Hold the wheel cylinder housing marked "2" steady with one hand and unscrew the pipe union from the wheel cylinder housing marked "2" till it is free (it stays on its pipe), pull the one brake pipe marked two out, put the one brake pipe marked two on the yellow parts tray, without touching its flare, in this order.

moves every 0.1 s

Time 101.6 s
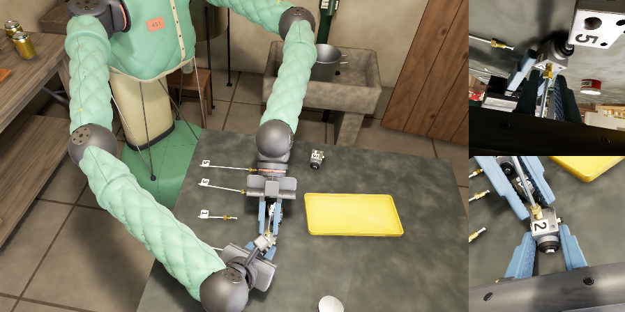C546 R522696356541554573587500451032e414664412 L524687360493567426600499491020e552643526

R499499503 L498499503500523501500
L498499503500523501500
R500499503 L498498502500524500500
L498498502499525499500
L498498503499523500500e463509476
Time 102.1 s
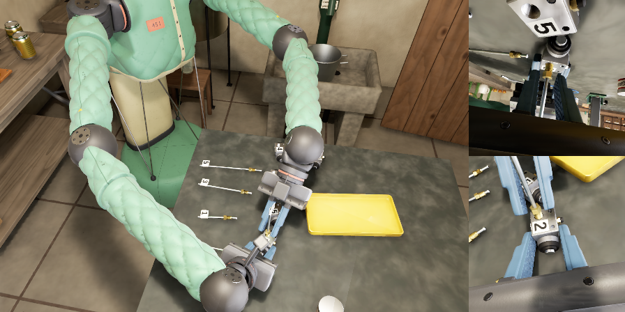C546 R522696356541554573587500451032e414664412 L523687360459567438584500445020e547656522

L498498503500520500500
L499496503499514499500
L499498504499509500480
R500499503 L500498504
hold
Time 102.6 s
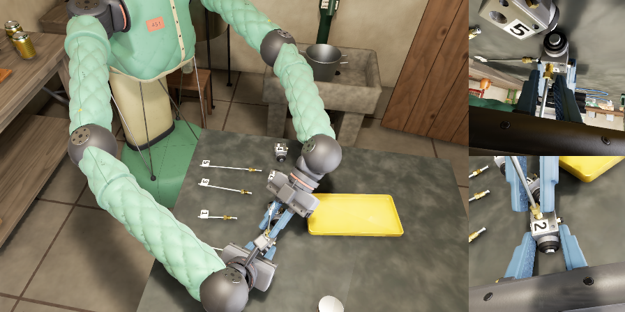C546 R522696356541554573587500451032e414664412 L522687360445566449568500427019e538656516

L500497503500500499500
hold
hold
L499497503
hold
hold
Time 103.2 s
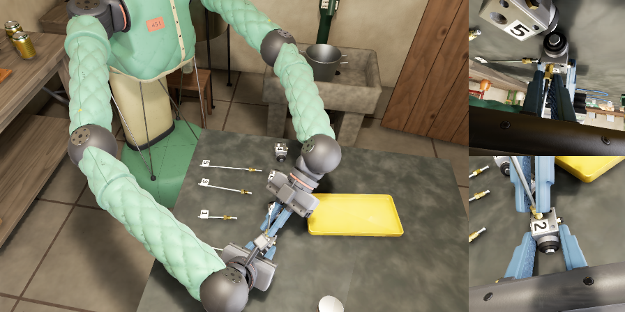C546 R522696356541554573587500451032e414664412 L522688360446567449568500427011e538656516

L500497501500495500500
L500497501500489500500
L501496501500482500500
L502496501500478500500
L502496501499475500500e513492508
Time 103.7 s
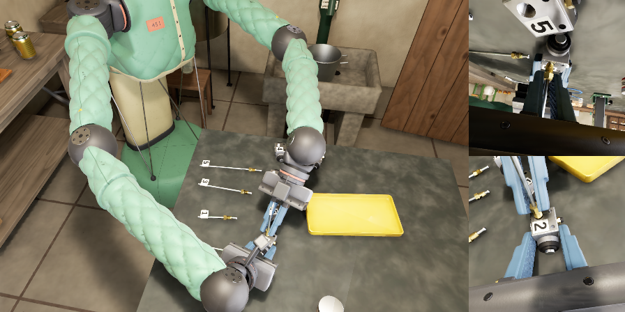C546 R522696356541554573587500451032e414664412 L523687360463567436587500450010e547656522

R499499502 L501497501499475500500e508482504
L501496502500477501500
L500496502500480501500
L500498502500485500500
L500498502500489500500
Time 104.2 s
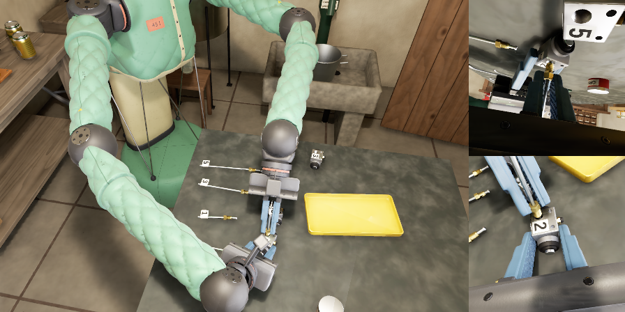C546 R522696356541554573587500451032e414664412 L523687360487566426598500482010e553643526

L500498502500494500500
hold
hold
L500498502
hold
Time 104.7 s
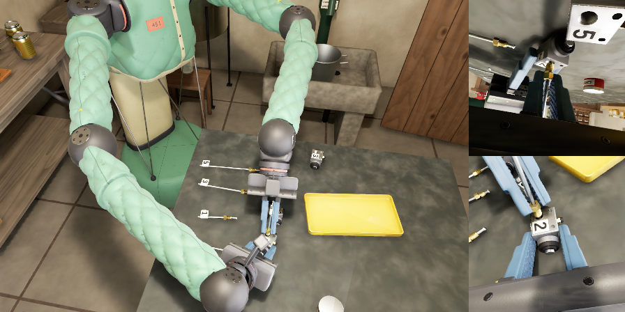C546 R522696356541554573587500451032e414664412 L524687360491566426599500487010e553641526

L499499502
L499500502
L500501502500500500510
hold
hold
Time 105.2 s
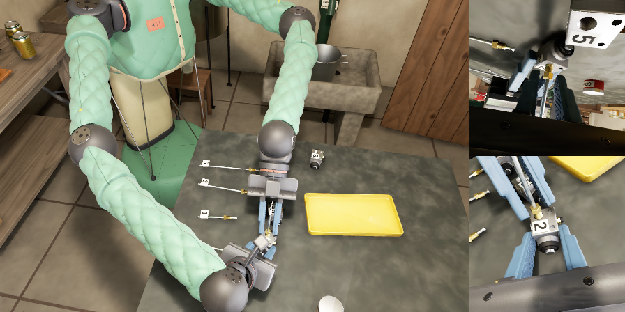C546 R522696356541554573587500451032e414664412 L524688360491567426599500487020e553642526

L499497502
L499495502
L499492502
L500490502498504501500
L500491502494510502500
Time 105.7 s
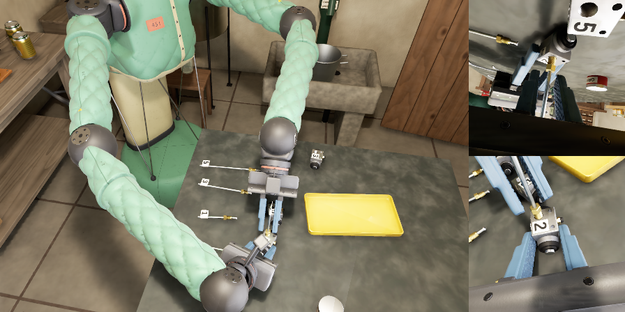C546 R522696356541554573587500451032e414664412 L523685360488566426599500485020e553642526

L500494503491515502500
L500494503490518503500
L500495503490517504500
L500497503492513503500
L499497503494509502500
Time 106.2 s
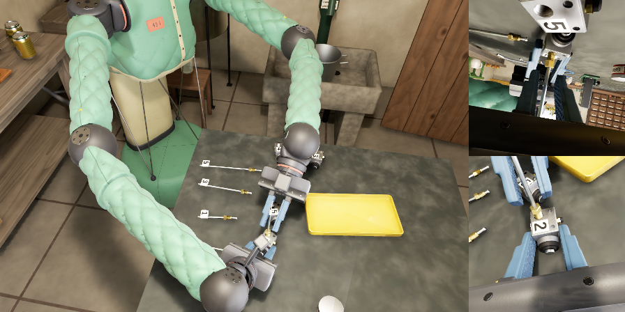C546 R522696356541554573587500451032e414664412 L523683360462551423590500456020e556660530

L499496502496507502500e487518492
L500497502498504502480
hold
hold
hold
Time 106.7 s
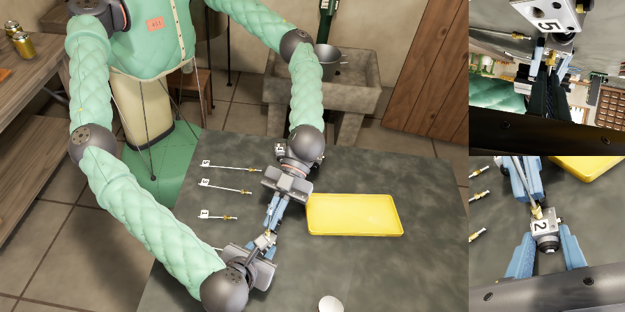C546 R522696356541554573587500451032e414664412 L523683361457549424587501451003e555663530

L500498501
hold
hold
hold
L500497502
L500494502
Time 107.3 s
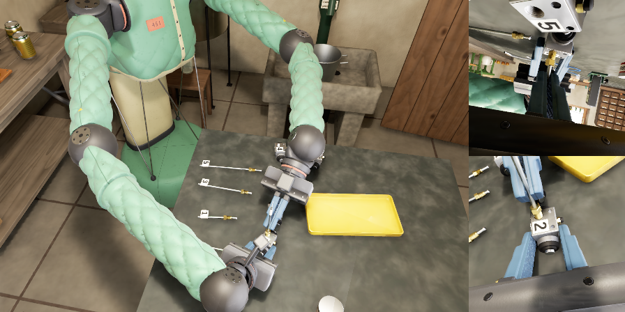C546 R522696356541554573587500451032e414664412 L523683361457549424587501451003e555663530

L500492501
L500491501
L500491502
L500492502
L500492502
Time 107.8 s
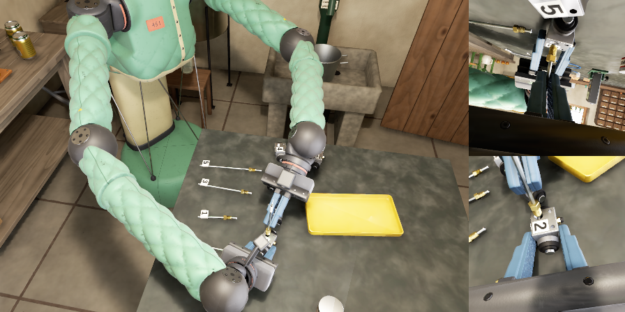C546 R522696356541554573587500451032e414664412 L523680360457549424587501451004e556662529

L499491502
L499493502
hold
hold
R499498503500500500500 L500497502
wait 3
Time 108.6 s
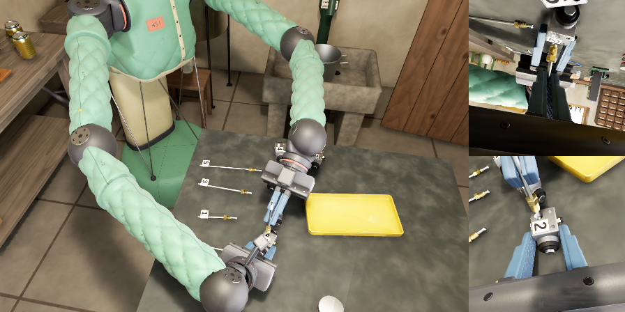C546 R522696356541554573587500451032e414664412 L523678360457549424587501451003e556661529

R499498502500500500520 L500490502
L501483504501501499500
L505483514506508495500
L509487527512515491500
L514494538518523485500
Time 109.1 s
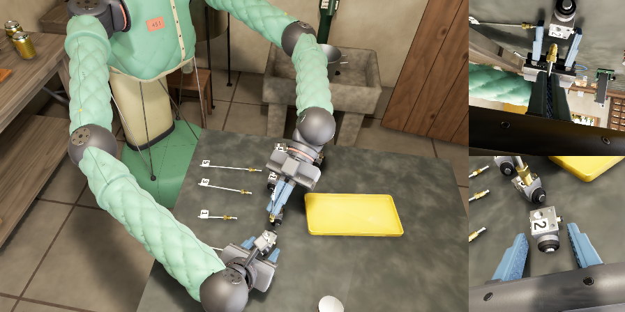C546 R522696356541554573587500451052e414664412 L525673366453558434581500442003e556655529

Re522501506 L519499546521529480500e477465479
R497494499499500500500 L522502546521532476500e468462474
R495489495 L526503543519533473500e462464472
R492480490500501500500 L529504535515532471500
R491473489500502500500 L533503527511532469500
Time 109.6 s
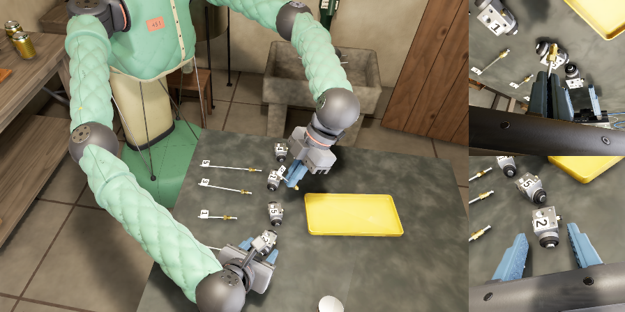C546 R520691353542554573587500450052e416662412 L539675387466593486535499406003e548636523

R491465489499504500500 L537504517508532467500
R491459489499505500500 L541504507504532466500
R492462491500505500500 L543505494499531467500e473494483
R494465493500505500500 L547508483495531468500e478499486
R495474495500504500500 L542513478493528472500
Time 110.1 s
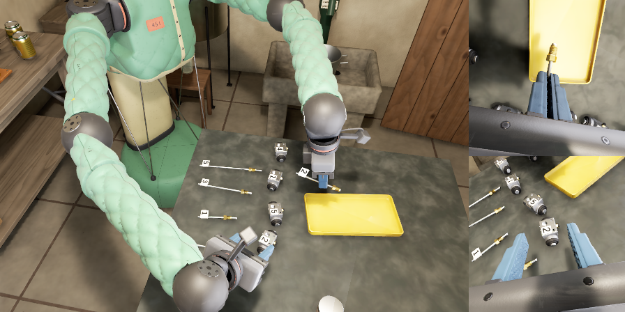C546 R517674346547554570583500444052e414653410 L559678389516599496481500402003e541626519

R496483498500503500500 L532517478492523477500
R498491501 L521522483493516484500
L510523489495510490500
L503518494496506495500
L501511498498503497500
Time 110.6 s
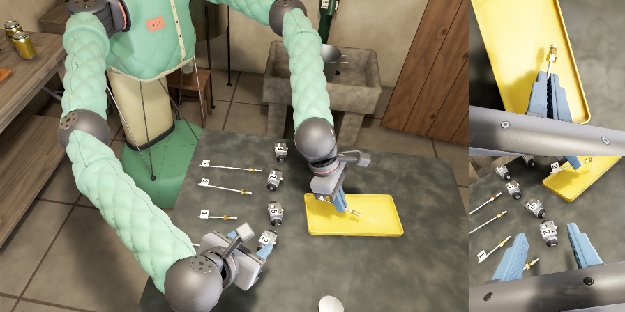C546 R516668344549554568581500441052e413651410 L571690378542588476450500413003e543631520

L501504500499502499500
L499500501499501500500
R499498503
hold
hold
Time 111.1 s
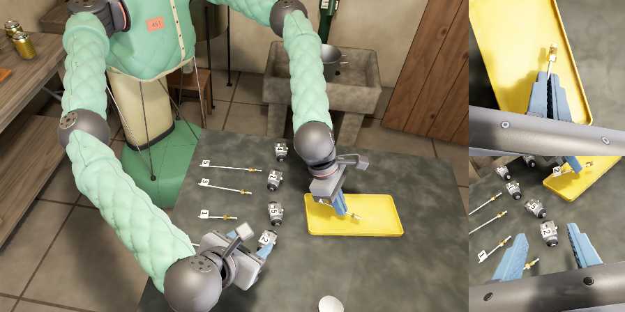C546 R515668344549554568581500441052e413651410 L571692378543587475449500414003e544632520

L500501502
L500504501
L500508501
L500509502
L500508503
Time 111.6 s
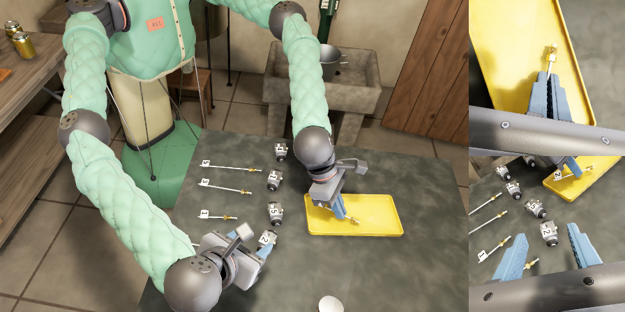C546 R515668344549554568581500441052e413651410 L572696377543587475449500414003e543635519

L500505503
L500502502e483511488
hold
L499498502
hold
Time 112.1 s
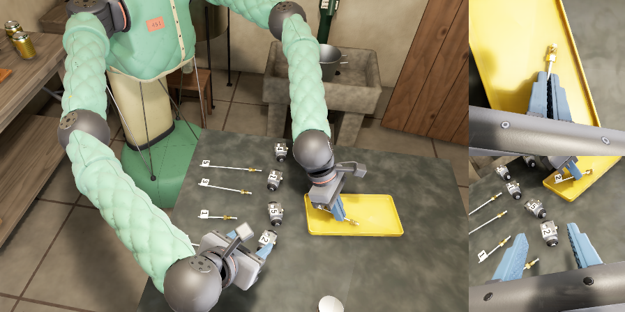C546 R515668344549554568581500441052e413651410 L572698377543587475449500414003e543635519

hold
L500498502
L500498502500500499519
hold
hold
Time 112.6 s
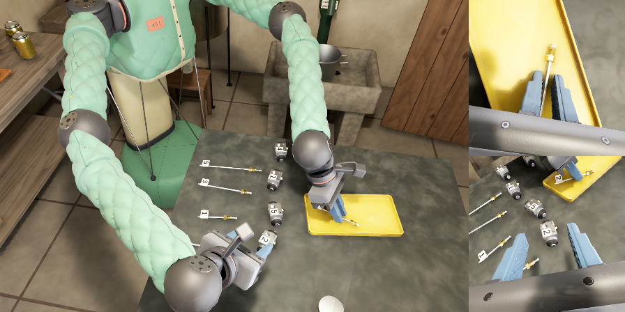C546 R515668344549554568581500441052e413651410 L572698377543587475449501414022e543635519

hold
L499497502
L499491502
L499484502
L499474504
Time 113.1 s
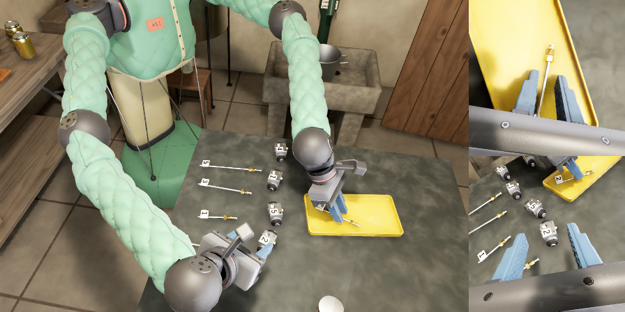C546 R516668344549554568581500441052e413651410 L571695377543587475449501414022e543633519

L498467505
L495460509
L491460513e497486500
L492461514e497485500
L492466513e496489499
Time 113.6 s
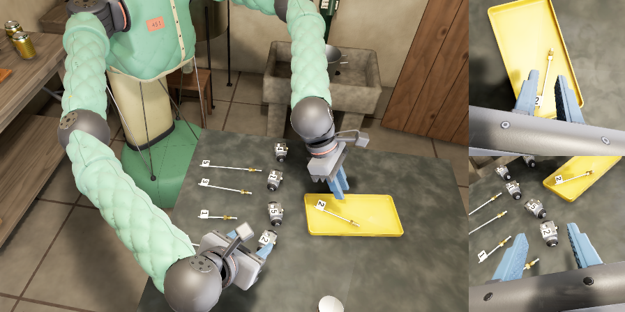C546 R515668344549554568581500441052e413651410 L569675382544586475449500414022e547621524

L493476510
L496482507
L498490505
hold
hold
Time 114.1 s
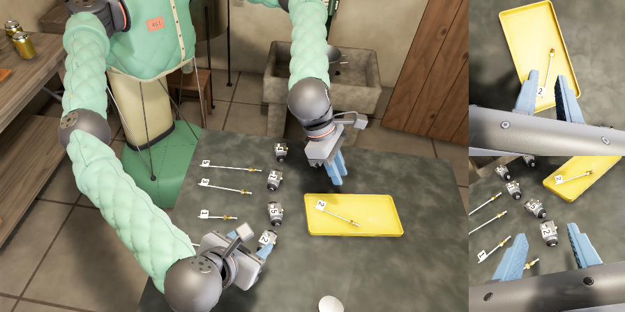C546 R516668344549554568581500441052e413651410 L566668385543587475449501414022e549616527

hold
hold
hold
hold
hold
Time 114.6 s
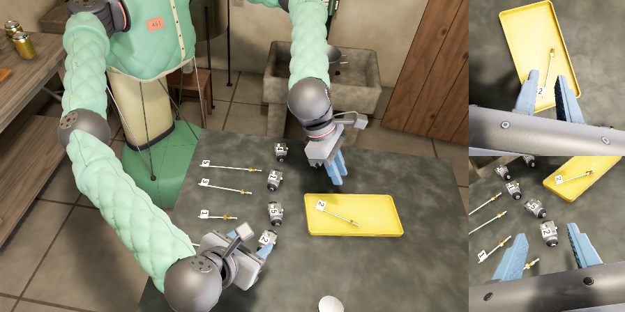C546 R516668344549554568581500441052e413651410 L566668385543587475449501414022e549616527

hold
hold
hold
hold
hold
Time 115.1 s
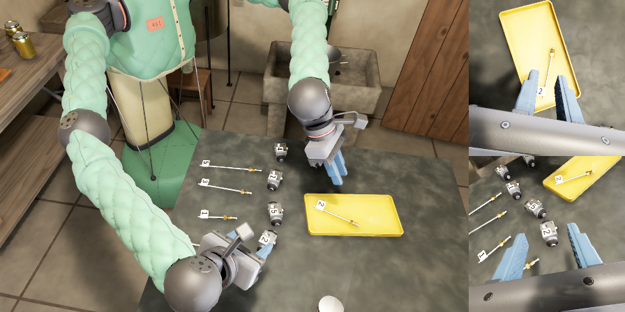C546 R516668344549554568581500441052e413651410 L566668385543587475449501414022e549616527

done
